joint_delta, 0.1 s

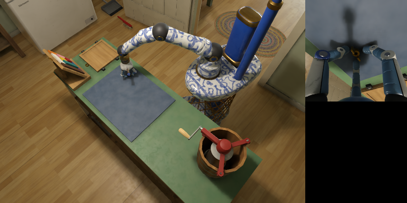R joints 35 57 -10 79 12 45 -1, 472 -365 29, -1 0 -100, 67 -75 0, 37, tips 0 -27 147, 23 13 147, -23 14 146. Torso joints 576. Base. Camera 794 578 1333, -23 -43 -87, -84 54 -4

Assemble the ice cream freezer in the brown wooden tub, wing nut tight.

R501505501499501496500501t500500500i500500500m500500500
